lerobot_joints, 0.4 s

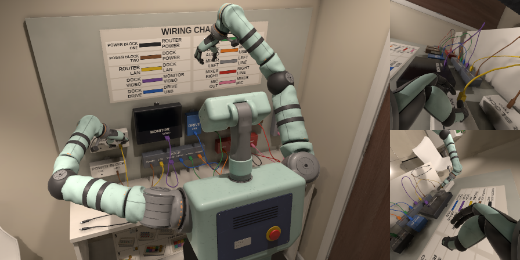R joints 141 43 -63 49 143 -121 2, 525 -80 621, 45 -30 -84, 28 94 -19, 31, tips 13 17 105, 17 61 105, 4 61 105. L joints 72 76 -48 83 137 -69 -60, 613 297 255, 51 -2 -86, -4 100 -5, 10, tips 19 -24 90, 15 -55 92, 5 -38 53. Torso joints 207. Base. Camera -511 346 921, 82 -30 -48, -34 -94 1
{"right_j1.pos": 140.7, "right_j2.pos": 42.6, "right_j3.pos": -62.9, "right_j4.pos": 48.6, "right_j5.pos": 142.7, "right_j6.pos": -121.3, "right_j7.pos": 2.1, "right_grip.pos": 38, "right_thumb_x.pos": 12.8, "right_thumb_y.pos": 17.4, "right_thumb_z.pos": 104.7, "right_index_x.pos": 17.4, "right_index_y.pos": 60.8, "right_index_z.pos": 105.4, "right_middle_x.pos": 3.6, "right_middle_y.pos": 60.7, "right_middle_z.pos": 105.0, "left_j1.pos": 72.4, "left_j2.pos": 76.3, "left_j3.pos": -47.6, "left_j4.pos": 83.3, "left_j5.pos": 136.5, "left_j6.pos": -69.2, "left_j7.pos": -60.3, "left_grip.pos": 13, "left_thumb_x.pos": 18.8, "left_thumb_y.pos": -23.8, "left_thumb_z.pos": 90.3, "left_index_x.pos": 14.8, "left_index_y.pos": -55.1, "left_index_z.pos": 92.1, "left_middle_x.pos": 5.4, "left_middle_y.pos": -38.0, "left_middle_z.pos": 52.7, "t1.pos": 206.8, "forward.pos": 0.0, "left.pos": 0.0, "turn_left.pos": 0.0}

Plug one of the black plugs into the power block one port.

{"right_j1.pos": 140.7, "right_j2.pos": 42.5, "right_j3.pos": -62.9, "right_j4.pos": 48.3, "right_j5.pos": 142.7, "right_j6.pos": -121.4, "right_j7.pos": 1.9, "right_grip.pos": 38, "right_thumb_x.pos": 13.0, "right_thumb_y.pos": 16.8, "right_thumb_z.pos": 104.0, "right_index_x.pos": 17.5, "right_index_y.pos": 61.2, "right_index_z.pos": 105.8, "right_middle_x.pos": 3.6, "right_middle_y.pos": 60.7, "right_middle_z.pos": 105.0, "left_j1.pos": 69.0, "left_j2.pos": 92.5, "left_j3.pos": -48.2, "left_j4.pos": 96.3, "left_j5.pos": 134.3, "left_j6.pos": -61.8, "left_j7.pos": -51.6, "left_grip.pos": 13, "left_thumb_x.pos": 15.0, "left_thumb_y.pos": -23.2, "left_thumb_z.pos": 90.3, "left_index_x.pos": 14.8, "left_index_y.pos": -55.6, "left_index_z.pos": 92.0, "left_middle_x.pos": 5.4, "left_middle_y.pos": -36.8, "left_middle_z.pos": 60.5, "t1.pos": 206.2, "forward.pos": -0.1, "left.pos": 0.0, "turn_left.pos": 0.0}
